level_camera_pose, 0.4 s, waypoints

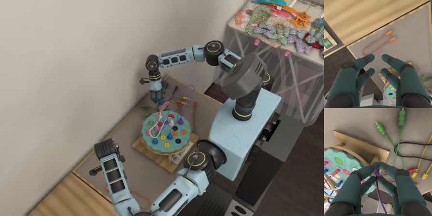R -11 1222 996, 14 93 -34, 34 28 90, 0, tips 19 -2 131, 19 7 132, -19 5 132, -19 -12 132. L -176 1127 528, 8 100 4, -45 0 89, 14, tips 19 15 131, 19 -15 131, -19 -15 131, -19 15 131. Base. Camera 1360, 0 79 61, 100 0 0
R497806499514593466534528590000t500500500i500500500m500500500r500500500 L456782382508600504455500589014t500500500i500500500m500500500r500500500 B500500500

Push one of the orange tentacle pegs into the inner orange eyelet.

R499772489538590481513515598000t500522486i500466477m500468477r500533479 L448800385482598499492500600014t500500499
